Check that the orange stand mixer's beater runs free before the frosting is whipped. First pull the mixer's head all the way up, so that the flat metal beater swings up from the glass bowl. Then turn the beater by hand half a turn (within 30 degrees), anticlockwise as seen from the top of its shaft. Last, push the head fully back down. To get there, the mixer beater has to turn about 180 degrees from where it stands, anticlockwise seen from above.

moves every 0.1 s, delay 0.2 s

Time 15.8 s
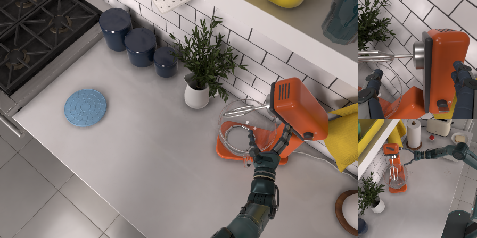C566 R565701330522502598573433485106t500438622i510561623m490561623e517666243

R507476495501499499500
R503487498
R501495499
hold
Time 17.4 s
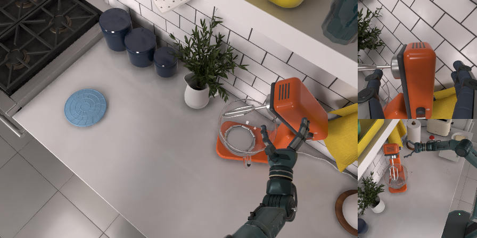C566 R569690330520500598573433485106t500438622i510561623m490561623e518663242

R506500532500500501500i500495500
R505499525t500504500i500495500m500496500
R503498516t500503500i500495500m500496500
R500498507t500503500i500495500m500496500
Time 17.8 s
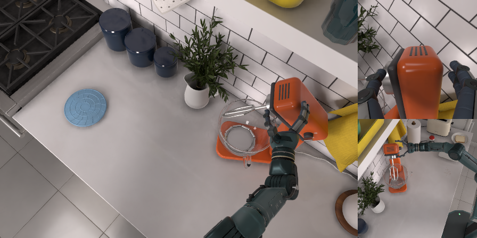C566 R572691344519500598573434486096t500444622i510554623m490555623e519671252

Ri500495500m500496500
Rt500497500i500495500m500496500
Ri500495500m500496500
Ri500500501m500496500
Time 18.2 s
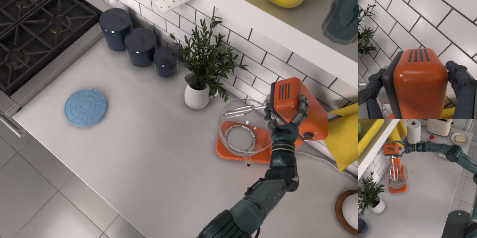C566 R573690346520500598573434485090t500445622i510549623m490550623e519673254

Ri500501500m500496500
R495502499500499497500t500507501i500496500m500499500
R489506501499499494500t500515502i500490501m500493501
R482512503498500490500t500520502i500484501m500486501
R472519505497500485500t500518501i500480501m500482501
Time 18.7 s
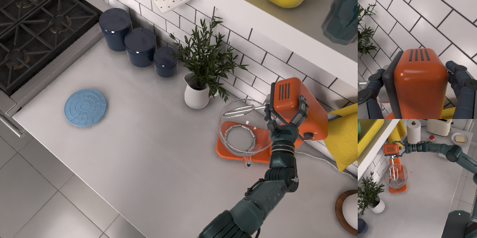C566 R572691346520500598570431486088t500449623i510552623m490551623e519673254

R467526506496500482500i500478501m500481501e490507501
R468529506496499481500
R471531505496499481500
R474532505496500482500
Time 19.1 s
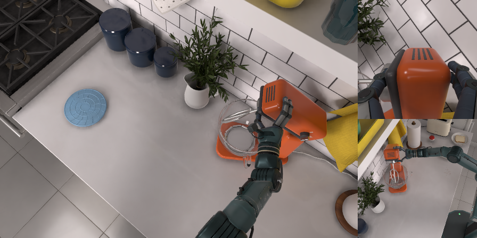C566 R562700348519499598551415489085t500453624i510552622m490552623e515674254

R476534504496500482500
R479535504496500482500
R482536503496500482500
R486535502496500483500
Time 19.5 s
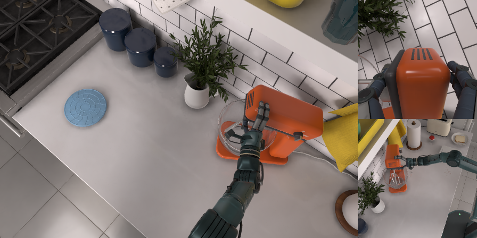C566 R553714350520500598525403494085t500452623i510551622m490551623e513681257

R489530502497500486500
R493523501498500490500
R496516500498500493500t500517500i500482501m500484501
R497510500499500496500
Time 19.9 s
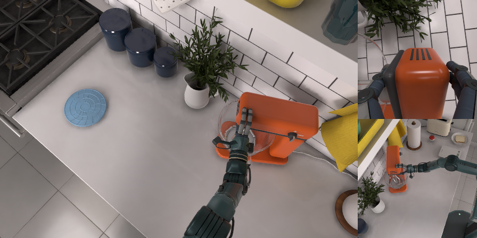C566 R548727351519499598503400499085t500450623i510550623m490550623e511690259

R498505500499500498500
R499502499
hold
hold
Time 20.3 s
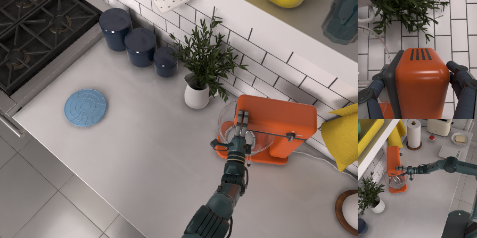C566 R548729351519499598497400500084t500451623i510550622m490550623e511692260

R499501499499500501500t500508501i500491501m500492501
R499499498500500502500t500499500i500499500m500499500
R498498497500499502500t500498500i500501500m500501500
R498497495t500497500i500503500m500502500
R496497485500500501500t500497500i500504500m500503500
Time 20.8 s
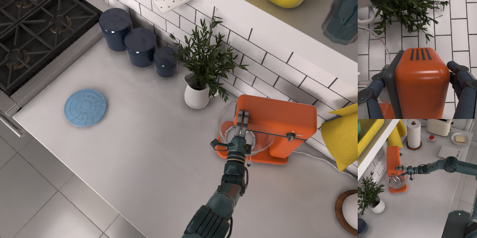C566 R548729351519500598499400500088t500449623i510552622m490552622e511691260

R494497474t500493500i500507500m500507500
R493498464t500491500i500508501m500508501
R492499458i500507501m500508501e500488474
R491500458t500494500
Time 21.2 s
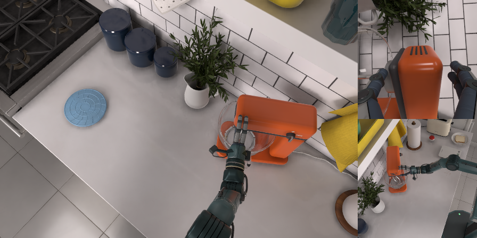C566 R545729341519500598500400500102t500442623i510559622m490558622e512686254

R492500462
R494499472
R496499482
R497500492
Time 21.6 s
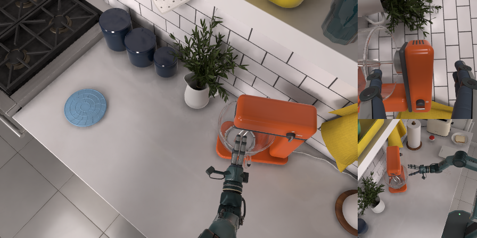C566 R542729325519500598500400500106t500436622i510563623m490563623e511681244

hold
R499499499
hold
hold
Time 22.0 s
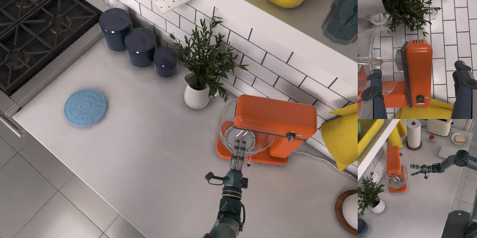C566 R542729323519500598500400500106t500436623i510563623m490563623e511680243

hold
hold
hold
hold
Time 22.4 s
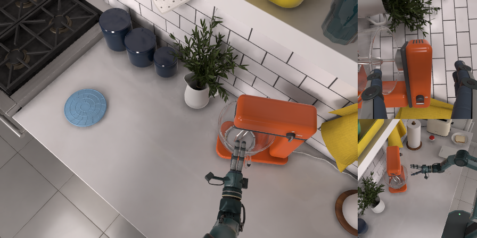C566 R542729323519500598500400500106t500436623i510563623m490563623e511680243

hold
hold
hold
hold
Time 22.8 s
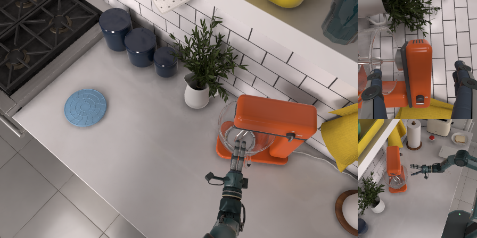C566 R542729323519500598500400500106t500436623i510563623m490563623e511680243

done
